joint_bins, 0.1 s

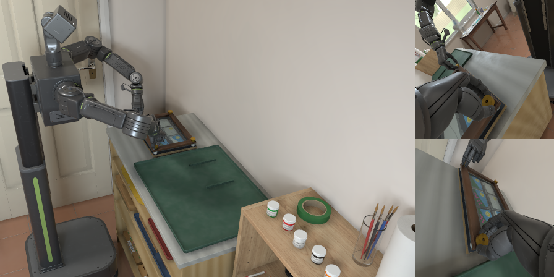R joints 90 57 -121 120 50 -31 37, 440 -151 894, -2 -1 -100, 68 73 -2, 17, tips 10 25 104, 20 54 105, 4 54 104, -8 36 47, -18 35 43. L joints 88 49 -116 97 127 -50 -82, 443 159 896, 0 1 -100, 30 95 1, 18, tips 14 -23 104, 20 -54 105, 6 -54 105, -9 -36 47, -18 -35 43. Torso joints 768. Base. Camera -143 -1773 2000, 40 75 -52, 90 -44 6

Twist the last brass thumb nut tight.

118 122 137 133 115 95 168 5 128 128 128 128 128 128 128 128 128 128 128 128 128 128 128 129 116 126 118 127 108 100 10 128 126 127 128 130 128 128 129 128 128 128 128 128 128 128 128 128 128 128
